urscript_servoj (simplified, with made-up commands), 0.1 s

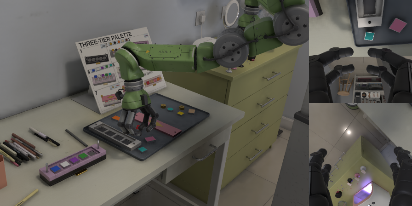R joints 10 -36 92 53 126 141 62, 436 -259 243, 0 0 -100, 60 80 0, 126, tips 18 -74 147, 18 74 147, -18 74 147, -18 -74 147. L joints 37 -36 83 36 32 -118 100, 295 400 88, -26 -2 -97, 13 -99 -1, 24, tips 18 20 131, 18 -20 131, -18 -19 131, -18 20 130. Torso joints 792. Base. Camera -503 1012 695, 69 -57 -44, -61 -79 6
right: servoj([0.1752, -0.6317, 1.6069, 0.9325, 2.1930, 2.4570, 1.0900])
right: rq_move(0)
right: set_thumb([0.018, -0.074, 0.147])
right: set_index([0.018, 0.074, 0.147])
right: set_middle([-0.018, 0.074, 0.147])
right: set_ring([-0.018, -0.074, 0.147])
left: servoj([0.6421, -0.6289, 1.4504, 0.6275, 0.5560, -2.0574, 1.7519])
left: rq_move(206)
left: set_thumb([0.018, 0.020, 0.131])
left: set_index([0.018, -0.020, 0.131])
left: set_middle([-0.018, -0.019, 0.131])
left: set_ring([-0.018, 0.020, 0.130])
set_torso([0.792])
set_base([0.000, 0.000, 0.0000])

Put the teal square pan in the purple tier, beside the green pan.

left: servoj([0.6333, -0.6703, 1.4660, 0.6203, 0.5823, -2.0322, 1.8608])
left: set_middle([-0.018, -0.019, 0.130])
left: set_ring([-0.018, 0.019, 0.130])
